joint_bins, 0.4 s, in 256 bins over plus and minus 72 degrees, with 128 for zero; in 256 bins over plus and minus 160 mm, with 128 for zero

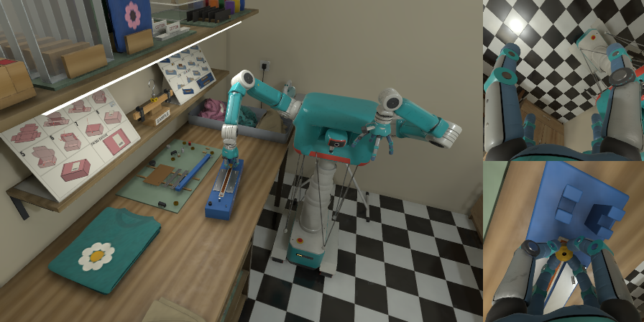R joints -46 138 23 97 -50 62 114, 382 -486 907, -14 -1 -99, 25 97 -5, 15, tips 0 -14 123, 15 0 123, 0 15 122, -14 0 123. L joints 106 47 -52 94 -66 115 -11, 399 131 1164, 1 0 -100, 0 -100 0, 126, tips 0 73 123, 73 0 123, 0 -73 123, -73 0 123. Torso joints 384. Base. Camera 1490 -101 1773, -78 -23 -58, -31 95 4

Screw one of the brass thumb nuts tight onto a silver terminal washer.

129 125 132 128 125 133 139 44 128 114 134 146 128 137 129 146 136 111 128 136 128 128 128 128 128 128 128 255 128 128 128 128 128 128 128 128 128 128 128 128 128 128 128 128
